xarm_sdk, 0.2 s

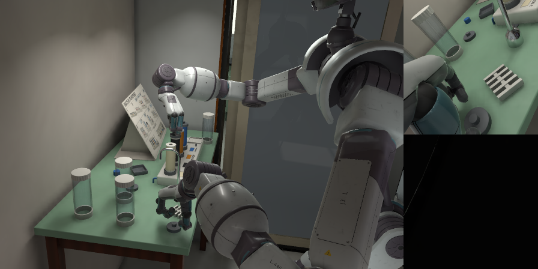R 629 -248 175, -2 4 -100, -49 87 4, 2, tips 24 41 133, 27 71 135, 9 56 78. L 531 137 26, 4 -2 -100, -86 50 -4, 29, tips 24 -24 133, 25 -92 135, 9 -54 93. Base. Camera 315 1028 663, 15 -93 -34, -98 -18 6
right.set_servo_cartesian([628.6, -248.3, 175.3, 177.6, 0.1, -150.4])
right.set_gripper_position(17)
right.move_thumb(24.0, 41.0, 132.6)
right.move_index(27.1, 71.2, 134.9)
right.move_middle(8.9, 56.2, 78.1)
left.set_servo_cartesian([531.2, 137.3, 25.5, -177.7, 0.1, -120.1])
left.set_gripper_position(206)
left.move_thumb(24.3, -23.9, 133.3)
left.move_index(24.5, -92.0, 134.7)
left.move_middle(8.8, -54.3, 92.7)
base.move(0.0, 0.0, 0.0)

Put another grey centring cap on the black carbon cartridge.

right.set_servo_cartesian([628.6, -248.3, 170.3, 177.6, 0.1, -150.4])
right.set_gripper_position(0)
right.move_thumb(25.1, 48.7, 129.8)
right.move_index(28.3, 63.4, 131.1)
right.move_middle(9.0, 56.2, 78.0)
left.set_servo_cartesian([531.3, 137.2, 25.8, -177.7, 0.1, -120.1])
left.set_gripper_position(205)
left.move_thumb(24.4, -24.0, 132.8)
left.move_index(24.8, -92.3, 134.5)
left.move_middle(8.8, -54.3, 92.8)
base.move(0.0, 0.1, 0.0)
